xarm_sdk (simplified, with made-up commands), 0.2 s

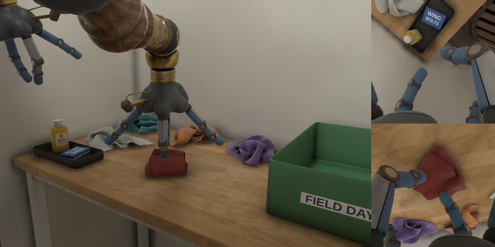R 456 -31 80, 15 10 -98, 84 51 18, 42, tips 0 -31 179, 146 0 158, 0 31 179, -143 0 160. L 319 301 257, 26 0 -97, -17 -98 -4, 41, tips 0 30 179, 146 0 158, 0 -30 179, -144 0 160. Base. Camera -181 -481 339, 83 50 -25, 52 -86 0
right.set_servo_cartesian([456.1, -31.4, 80.2, 169.7, -0.1, 121.5])
right.set_gripper_position(181)
right.move_thumb(0.0, -30.5, 178.6)
right.move_index(145.7, 0.0, 157.9)
right.move_middle(0.0, 30.7, 178.7)
right.move_ring(-143.2, 0.0, 160.1)
left.set_servo_cartesian([319.5, 300.6, 256.7, -177.5, -14.7, -10.5])
left.set_gripper_position(177)
left.move_thumb(0.0, 30.0, 178.7)
left.move_index(145.8, 0.1, 157.5)
left.move_middle(-0.1, -30.2, 178.9)
left.move_ring(-143.6, 0.0, 159.7)
base.move(0.0, 0.0, 0.0)

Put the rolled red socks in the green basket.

right.set_servo_cartesian([448.8, -34.4, 70.8, 168.2, -0.1, 123.5])
right.set_gripper_position(179)
right.move_thumb(0.0, -30.6, 178.6)
right.move_index(146.0, 0.0, 157.8)
right.move_middle(0.0, 30.8, 178.7)
right.move_ring(-147.4, 0.0, 155.9)
left.set_gripper_position(176)
left.move_thumb(0.0, 30.2, 178.8)
left.move_index(145.8, 0.1, 157.6)
left.move_middle(-0.1, -30.4, 178.9)
left.move_ring(-146.9, 0.0, 156.5)
base.move(0.0, 0.2, 0.0)
